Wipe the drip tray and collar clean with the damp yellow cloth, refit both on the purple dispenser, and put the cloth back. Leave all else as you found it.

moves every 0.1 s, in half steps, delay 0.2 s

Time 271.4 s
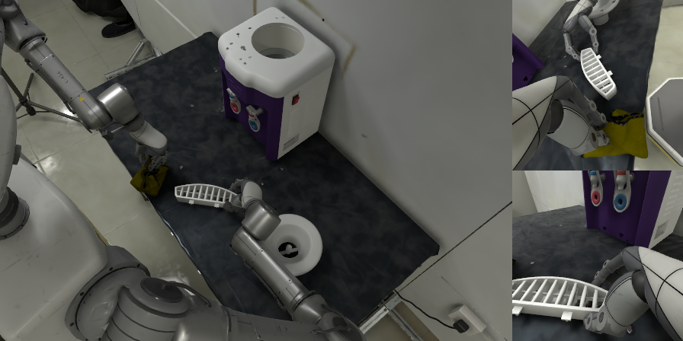C559 R482762383446582518531500595039t514522634i525578635m507575635r489572631e538704271 L421748403473595486404475515002t516464635i526447635m509446637r489449631e345641442

Rt499519496 L530496477496496517500t505460482e581484515
Rt499519496 L550496465497496529500t505460482e634474517
Rt499519496 L568494454496494538500t505460482e673468508
Rt499519496 L579494449495494541500t505459481e686468492
Rt499519496 L586498451495494536500t505459481
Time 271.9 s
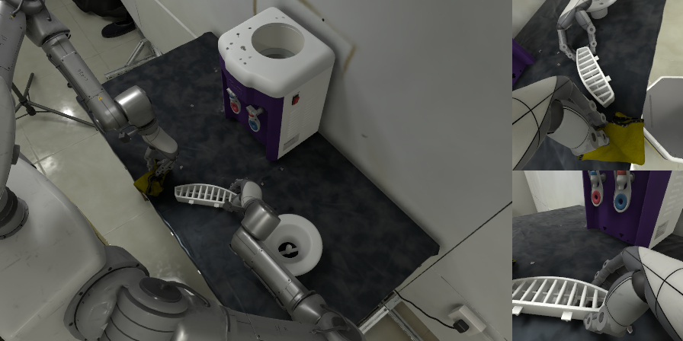C559 R482762383446582518531500595039t514522634i525578635m507575635r488572631e538704271 L431747397456588481410457512002t516465635i526448635m509446637r489449631e371637445

Rt499519496 L583504460497496525500t505459481
Rt499519496 L573508473t505459481
Rt499519496 L552514485t505459481
Rt499519496 L531518492t505460482
Rt499519496i500490498 L514520497t505463484i494517491m497512493
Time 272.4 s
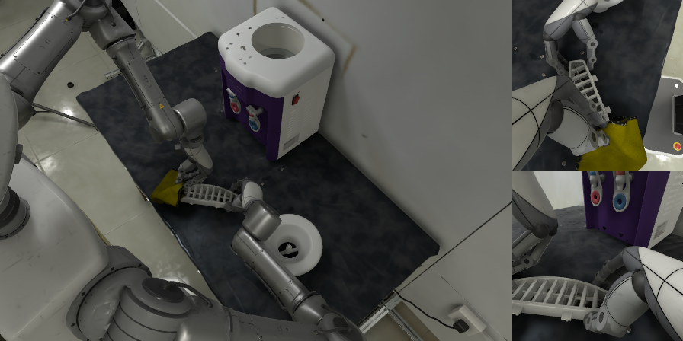C559 R482762383446582518531500595039t514522634i525578635m507575635r488572631e538704271 L452749387440577477420441511002t516465635i526448635m509446637r489449631e404636439

Rt499519496 L503522497t504471489i495513494m497510495e515518494
Rt499519496 L497522499t503477493i496510496m497508496
Rt499519496 L496520500t503475492i497512495
Rt499519496 L497512499t504471489i497516493m498510495
Rt499519496m499495498 L497504499t504469488
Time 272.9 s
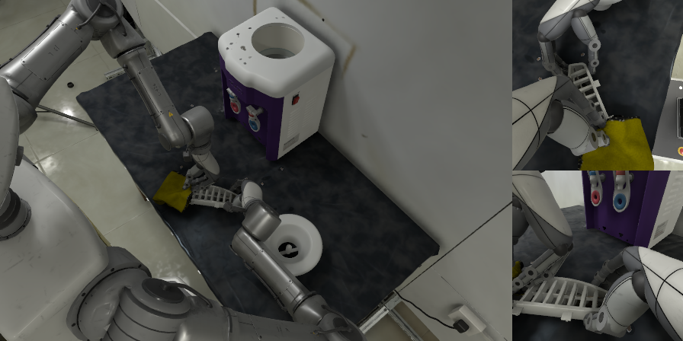C559 R482762383446582518531500595039t514522634i525578635m507575635r489572631e538704271 L453755387440577477420441511003t516466636i525447636m508446637r489449631e407641438

Rt499519496 L497500499t503477492i497511495m498508496
Rt499519496 Lt503476492i498512495
Rt499519496 Lt503472490i498514494m499509495
Rt499519496 Lt504471490i497515494m499510495
Rt499519496 Lt503477493i496511496m499508496
Rt499519496 L496498500t503477493
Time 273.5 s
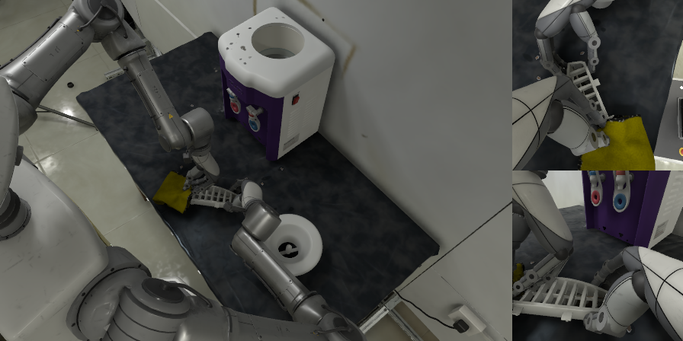C559 R482762383446582518531500595039t514522634i525578635m506575635r489572631e538704271 L453755387441577477420441511002t516465636i528448635m507446637r489449631e407642438

Rt499519496 Lt503476492
Rt499519496 Lt503476492m500509496
Rt499519496 Lt503472490i496512495m500510495
Rt499519496 Lt504469488i495514493m500511494
Rt499519496 L496500495t503474491i496511495m499509495
Rt499519496 L494502485t503476492i495510496m498508496
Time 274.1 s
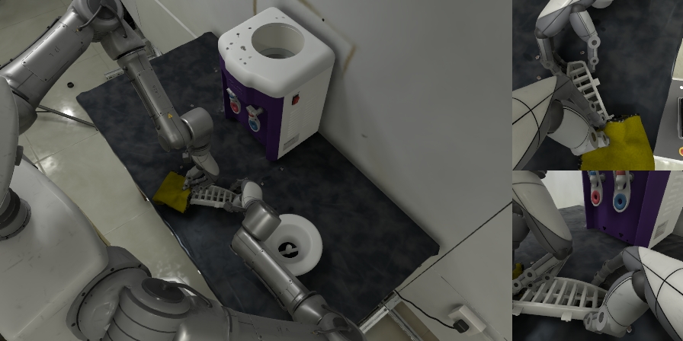C559 R482762383446582518531500595039t514522634i525578635m506575635r489572631e538704271 L453755387441577477420441511002t516465636i527448635m508446637r489449631e407642438

Rt499519496 L495502483t503474491m498509495
Rt499519496 L496502500t503477493m499509496
Rt499519496 L497502519t503477493
Rt499519496 L498504527t503476492
Rt499519496 L497504520t503473490i496513494m500510495
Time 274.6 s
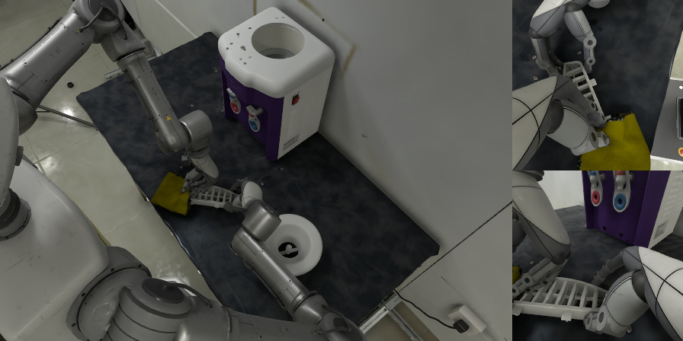C559 R482762383446582518531500595039t514522634i525578635m506575635r489572631e538704271 L452756387441577477420441511003t516465636i525447635m506446637r489449631e407642438

Rt499519496 L496504500501500502500t504469488i496515493m500511494
Rt499519496 L493504481t504466486i496517492
Rt499519496 L489502472t505462484i497520491m498512493
Rt499519496 L488502477t505459482i497522490m498513493
Rt499519496 L490504497t505459481
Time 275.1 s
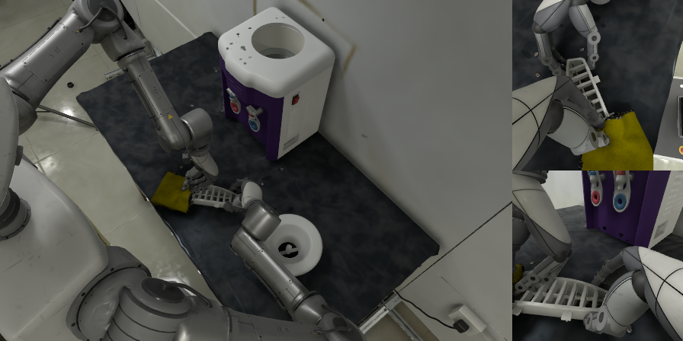C559 R482762383445582518531500595039t514522634i525578635m506575635r489572631e538704271 L451757386440577478420441511002t516465636i524447635m505446636r489449631e407643438

Rt498519496 L494506517t505459481
Rt498519496 L495504526t505459481
Rt498518497i498489498r500497499 L494504522t505459481
Rt498518497 L493504503t505459481
Rt498517497 L490506485t505459481
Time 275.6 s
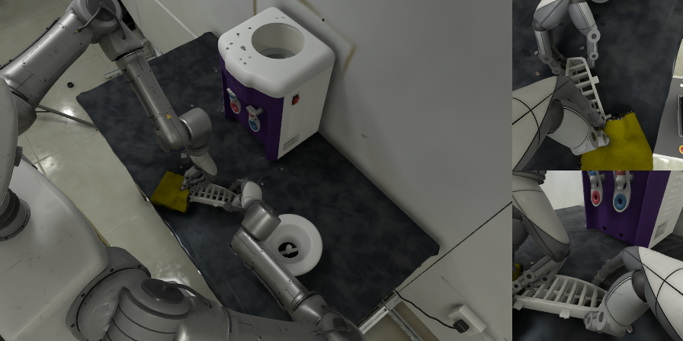C559 R482762383445582518531500595038t514523634i525579636m506575635r488570631e538705271 L451757389440577478420441511001t516465636i525448635m507447636r489449631e405643439

Rt498517496 L488506475t505459481
Rt498518496 L487504477t505459481
Rt498518496 L490504496t505459481
Rt498518496 L491506516t505459481
Rt498518496 L493506526t505459481
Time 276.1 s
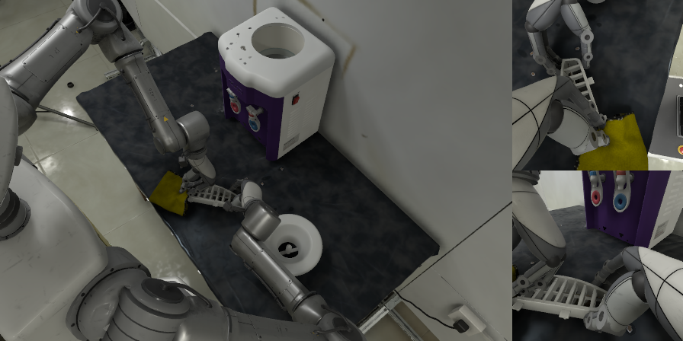C559 R482762383445582518531500595038t514523634i524578636m506575635r488570631e538704271 L450757386440577478420441511001t516465636i525448635m507448636r489449631e405644439

Rt498517496 L494506524t505459481
Rt497517496 L493506503t505459481
Rt497517496m501496499 L490506485t505459481
Rt497517496r500499500 L485506474t505459481
Rt497517496m500496499 L486506475t505459481
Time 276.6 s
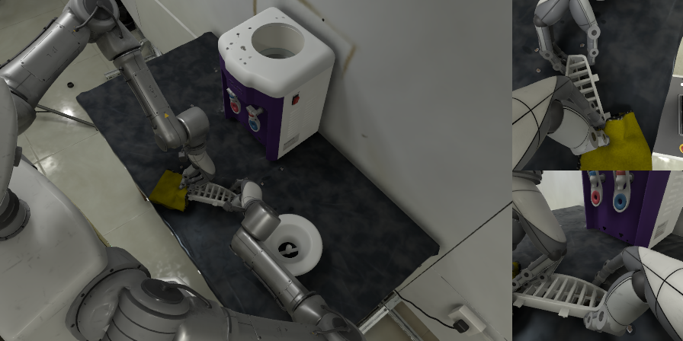C559 R482762383446582518531500595038t514523634i524579636m507575635r488570631e538705271 L449757388440577478420441511001t516465636i525448635m507448636r489450631e404643439

Rt497517496 L490506496t505459481
Rt497517496 L493506516t505459481
Rt497517496r501500500 L493506526t505459481
Rt497517496i500488497 L494504522t505459481
Rt497517496 L492506501t505459481
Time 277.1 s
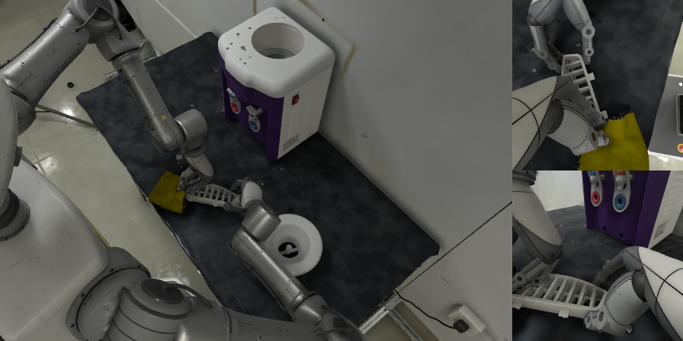C559 R482762383446582518531500595038t514523634i524579636m507575635r489570631e538705271 L448757389440577477420441511001t516465636i525448635m507448636r489450631e403643440

Rt497517496 L490506487t505459481
Rt497517496 Lt505459481
Rt497517496r499499500 Lt505459481
Rt497517496 Lt505459481
Rt497517496 Lt505459481
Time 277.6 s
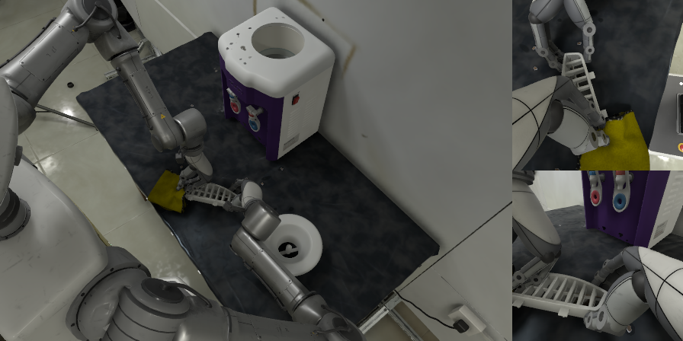C559 R482762383446582518531500595038t514523634i525579635m507575635r489570631e538705271 L447757388440577478420441511001t516465636i525448635m507448636r489450631e403644440

Rt497517496r500501500 L497492499t505459481
Rt496517496 L492472501t505459481
Rt496517496 L478458509500500494500t505459481
Rt496517496r500499500 L442462528504504477500t505459481
Rt496517496 L409472543506506461500t505459481
Rt496517496 L396482546504506457500t505460481
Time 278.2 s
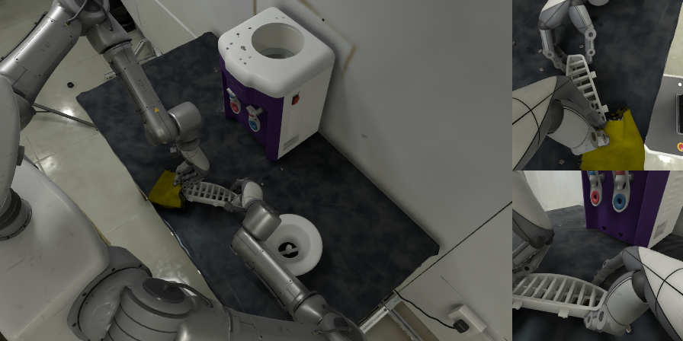C559 R483762383445582518531500595037t514523634i526578635m507575635r488570631e538704271 L442750391446581480416447511001t516464635i525448635m507447636r489449631e391639443

Rt496517496 L401488544504506462500t505460482
Rt496517496 L425494532503504471500t505460482
Rt496517496 L451496522503504481500t505460482
Rt496517496 L478498509501502491500t505460481
Rt496517496 L494500500t505461482
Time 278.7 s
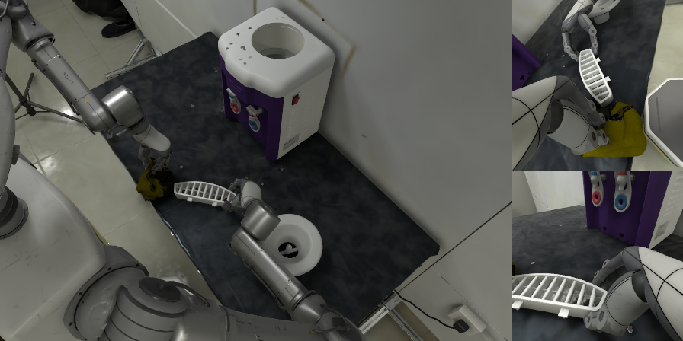C559 R482762383446582518531500595037t514523634i526578635m507575635r488570631e538704271 L421747402474595486404476514001t516464635i525447635m507446637r489449631e346641442

Rt496517496 Lt505463483i494520490
Rt496517496 Lt505460481i494521489
Rt496517496 Lt505461481
Rt496517496 Lt505461482i493521490
Rt496517496 L501498497t505461482
Rt496517496 L503500497t505461482
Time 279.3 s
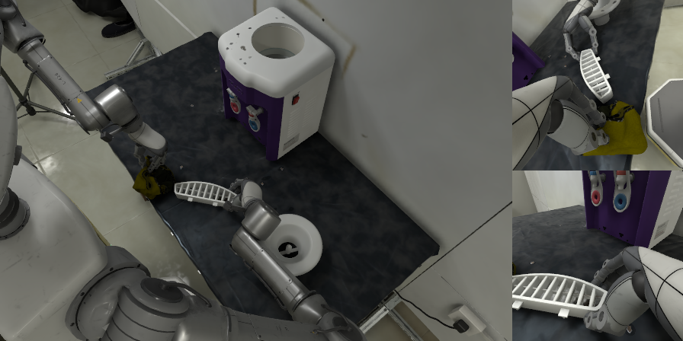C559 R482762383446582518531500595037t514523634i526578635m507575635r488570631e538704271 L421748402474595485404476513001t516463635i526447636m507446637r489449631e344642442

Rt496517496 Lt505461482
Rt496517496 Lt505461482
Rt496517496 Lt505461482
Rt496517496 Lt505461482
R501498504500486500500t496517496 L501498502500504500500t505461482
R504498511500470500500t496517496 L505496507500510500500t505461482
R507498517500456500500t496517496 L510496513500514500500t504465485i494518491m498512493
